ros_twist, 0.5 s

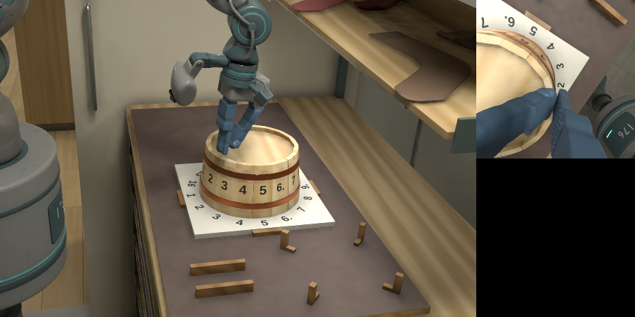R 500 -49 172, -14 -3 -99, -94 -30 14, 2. Base. Camera 332 -1103 701, 16 87 -46, 99 -16 5

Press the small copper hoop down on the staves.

twist: {linear: {x: 0.134, y: -0.092, z: -0.027}, angular: {x: 0.17, y: -0.17, z: -0.57}}
gripper: {position: 0.006}
cmd_vel: {linear: {x: 0.000, y: 0.000}, angular: {z: 0.000}}
